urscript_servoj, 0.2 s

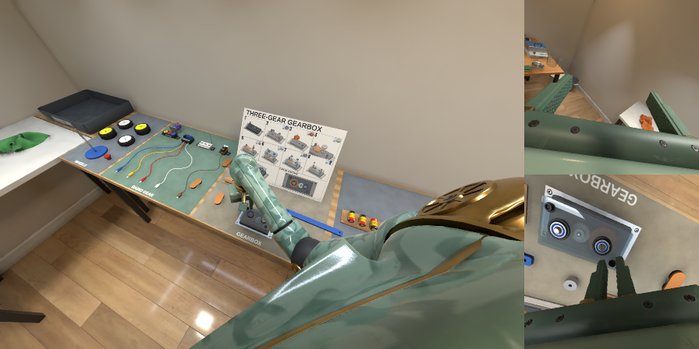R joints 20 -7 -4 94 51 -142 80, 435 -178 59, 0 1 -100, 33 94 1, 12. L joints 67 24 43 139 109 121 -59, 222 634 610, 32 95 -7, 91 -28 29, 110. Torso joints 427. Base. Head -31 48. Camera 106 -41 640, 57 -34 -75, -52 -85 0
servoj([0.3417, -0.1136, -0.0781, 1.6330, 0.8942, -2.4854, 1.3935]) # right
rq_move(227) # right
servoj([1.1607, 0.4140, 0.7510, 2.4256, 1.9068, 2.1084, -1.0323]) # left
rq_move(0) # left
set_torso([0.427])
set_base([0.000, 0.000, 0.0000])
set_head([-0.5465, 0.8459])

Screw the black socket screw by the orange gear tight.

servoj([0.3475, -0.1377, -0.0558, 1.6531, 0.9027, -2.5364, 1.4036]) # right
set_base([0.000, 0.000, 0.0002])
set_head([-0.5442, 0.8456])
